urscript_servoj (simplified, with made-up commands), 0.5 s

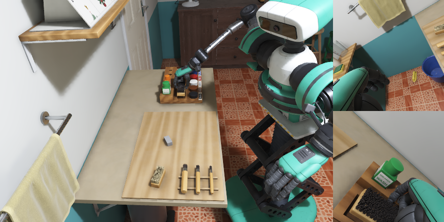R joints 69 119 -91 128 41 -32 62, 347 -500 64, 7 -6 -100, 94 -34 8, 26, tips 15 18 124, 16 73 125, 6 45 63, -10 42 56, -22 42 51. L joints -8 53 59 134 76 -105 11, 334 419 263, 0 -1 -100, -100 2 0, 85, tips 15 3 125, 21 -97 125, 4 -97 125, -12 -97 122, -28 -98 106. Torso joints 239. Base. Camera 718 800 857, -17 -80 -58, -96 26 -8
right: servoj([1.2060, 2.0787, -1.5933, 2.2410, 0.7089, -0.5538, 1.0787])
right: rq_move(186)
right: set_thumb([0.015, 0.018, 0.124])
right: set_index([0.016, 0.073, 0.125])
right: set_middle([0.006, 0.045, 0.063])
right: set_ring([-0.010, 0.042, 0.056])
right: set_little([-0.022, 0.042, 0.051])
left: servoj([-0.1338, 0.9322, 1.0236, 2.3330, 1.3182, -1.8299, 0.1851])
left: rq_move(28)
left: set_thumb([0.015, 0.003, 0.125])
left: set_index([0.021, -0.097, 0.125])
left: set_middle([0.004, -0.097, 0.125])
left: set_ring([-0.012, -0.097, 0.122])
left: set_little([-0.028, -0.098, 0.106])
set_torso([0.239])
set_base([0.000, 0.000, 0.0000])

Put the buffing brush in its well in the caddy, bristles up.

right: servoj([1.2221, 2.0561, -1.6355, 2.2440, 0.6452, -0.5762, 1.1434])
right: rq_move(228)
right: set_thumb([0.017, 0.040, 0.119])
right: set_index([0.018, 0.051, 0.119])
right: set_little([-0.021, 0.042, 0.051])
left: rq_move(29)
left: set_index([0.021, -0.097, 0.126])
set_base([0.000, 0.000, 0.0003])
